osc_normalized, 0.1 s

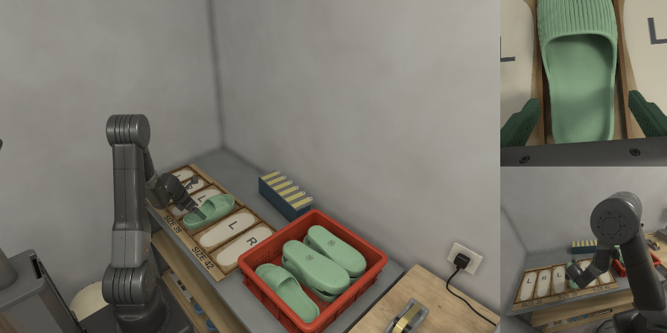R 447 311 81, 47 2 -88, 1 -100 -2, 98. Base. Camera -20 -688 1034, 51 65 -56, 78 -63 -3

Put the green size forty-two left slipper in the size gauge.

[0.034, -0.088, 0.065, -0.033, 0.047, 0.074, -0.78, 0.000, 0.000, 0.000]
